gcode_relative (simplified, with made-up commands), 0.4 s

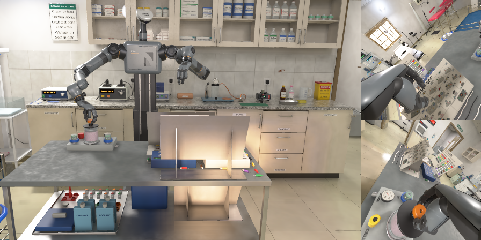R 573 -298 185, 0 0 -100, 44 90 0, 30, tips 16 24 123, 26 71 124, 6 70 124, -13 40 65. L 520 286 431, 1 0 -100, -95 30 0, 12, tips 17 -27 123, 25 -66 125, 6 -44 75, -13 -40 67. Base. Camera 2462 217 656, -97 3 -24, 3 100 2

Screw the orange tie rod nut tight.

T1 G91 G1 X-1.1 Y0.7 Z-1.1 A0.1 B0.2 C-39.6 S14.9
T1 M100 (thumb) -0.3 0.3 0.4
T1 M100 (index) 0.8 -0.2 -0.2
T1 M100 (middle) 0.0 1.3 0.4
T1 M100 (ring) -0.1 0.1 -3.7
T2 G91 G1 X0.0 Y0.0 Z0.0 A0.0 B0.0 C0.0 S12.2
